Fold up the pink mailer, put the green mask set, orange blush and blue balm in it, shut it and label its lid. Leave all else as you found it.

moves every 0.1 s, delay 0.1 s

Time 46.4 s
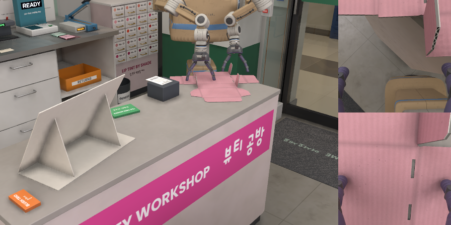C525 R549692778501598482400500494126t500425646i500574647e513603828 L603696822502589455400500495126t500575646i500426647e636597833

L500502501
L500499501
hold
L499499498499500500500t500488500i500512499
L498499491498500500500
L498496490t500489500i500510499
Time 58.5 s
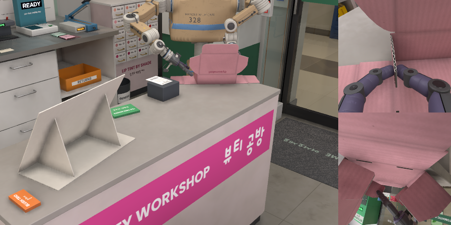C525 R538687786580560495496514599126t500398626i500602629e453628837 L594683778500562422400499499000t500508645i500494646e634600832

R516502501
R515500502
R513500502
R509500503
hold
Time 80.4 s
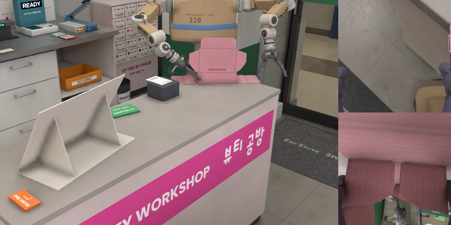C525 R545687782580560501496504600126t500428647i500575645e464628831 L649691786511593466401511498126t500572647i500426647e672599845

Rt500510503i500485506 L498488501
Rt500507502i500489505 L498485501t500505498
Rt500505502i500492504 L497485502t500505498
R501500502t500504501i500492503 L496485502
Rt500503501i500493503 L496486501t500505498
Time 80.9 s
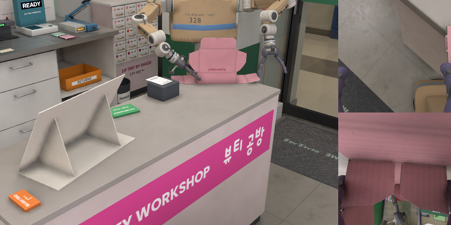C525 R544687782580560501496503600126t500428646i500577645e464628831 L648685786511593466401511498126t500573647i500426647e673596846

Ri500494503 L496487501t500499500
Rt500502501i500495502 L495486501t500498501
Ri500495502 L493486500
L492489500498500501500
Ri500495502 L491492499496500502500
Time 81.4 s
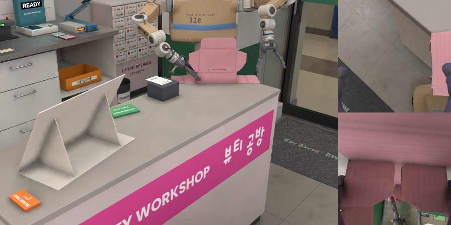C525 R545688782580560501496503600126t500426646i500579644e465628831 L645678785511593466401511498126t500575646i500426647e671592846

Rt500503501 L490498497496501503500
L489504495496501504500
L488511494495500506500
Ri500493503 L488516494495500507500
Rt500504501i500492503 L490519495495500507500
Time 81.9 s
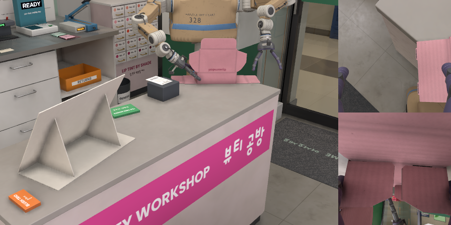C525 R545688782580560501496503600126t500426646i500580644e464628831 L639679783504591459400504498126t500575646i500426647e672594846

L492519495495500506500
Ri500492504 L495514496495500504500
Rt500506502i500490504 L495509496495500502500
Rt500507503i500488505
Rt500506502i500489504
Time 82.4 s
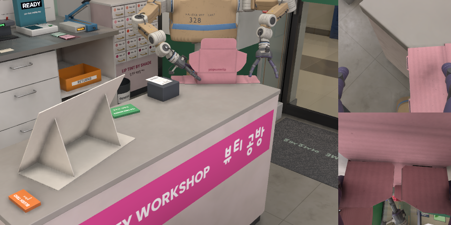C525 R545688782580560501496503600126t500426645i500580644e464628831 L635688779496587451400495498126t500575646i500426647e674602846

Rt500505502i500492504
Rt500504501i500493503
L503499502
Rt500503501i500493503 L517498506504501503500
Rt500502501i500494502 L533499511509501506500
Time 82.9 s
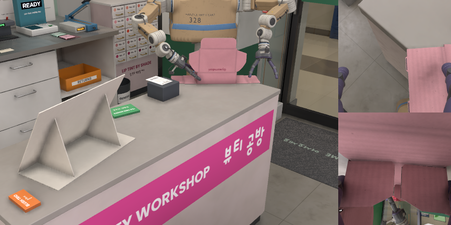C525 R545688782580560501496503600126t500427646i500579644e465628831 L635688779496587450400495498126t500575646i500426647e675602846

L541505513510501507500e520502517
L538513512509501506500e514504513
Rt500504502i500493503 L522521509506501505500
Rt500508503i500488505 L506524506503501503500
Rt500511503i500484506 L496520503502500501500
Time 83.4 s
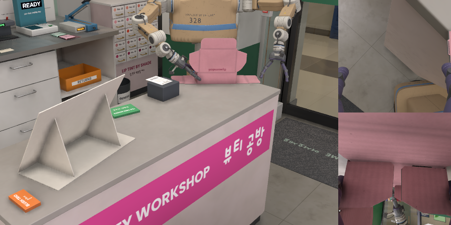C525 R545688782580560501496503600126t500426645i500579644e464628831 L652694785485592464401484498126t500575646i500426647e684605854

Rt500512504i500482507 L490514502
Rt500509503i500484506 L489506501
Rt500506502i500488504 L490499501
Rt500505501i500491503 L493492501
Rt500504501i500494502 L496486501
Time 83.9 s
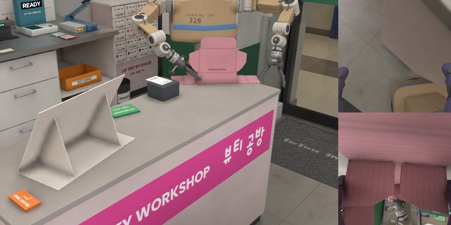C525 R545687782580560501496503600126t500428646i500577645e464628831 L648701785485593466401483498126t500574646i500426647e682608852

Rt500503501i500495502 L496483501
L496483501
Rt500504502 L496483501499500499500
Rt500506502i500492504 L496483501500500498500t500503498
Rt500507503i500491504 L495484501500500498500t500504498
